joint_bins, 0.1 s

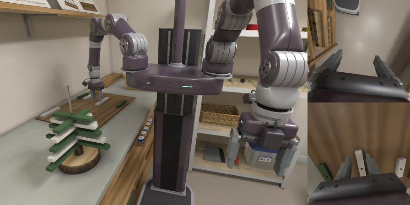R joints 123 57 25 78 1 20 62, -170 -542 59, 0 0 -100, -11 -99 0, 44. L joints 7 38 13 90 0 40 -7, 498 246 240, 0 0 -100, 0 100 0, 94. Torso joints 876. Base. Camera 867 81 531, -90 -19 -39, -22 98 2

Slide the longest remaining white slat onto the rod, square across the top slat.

128 134 128 123 128 127 128 119 128 128 128 128 128 128 128 255 128 128 128 128
